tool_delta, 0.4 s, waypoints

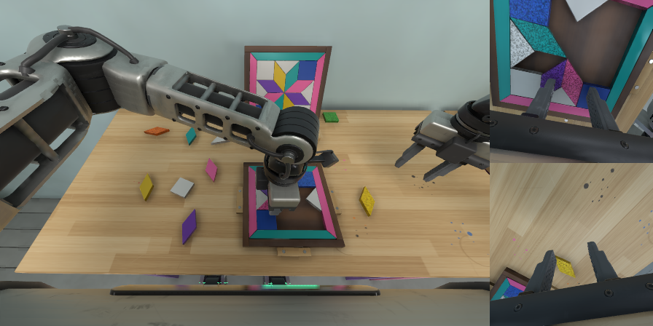R 380 331 217, 0 100 -1, 78 0 -63, 47. L 66 384 167, 0 100 0, -1 0 -100, 47. Base. Head 0 55. Camera 1283, 0 82 57, 100 0 0

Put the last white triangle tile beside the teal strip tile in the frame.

R500500500500500499500 L458438480500507492499 B500500500
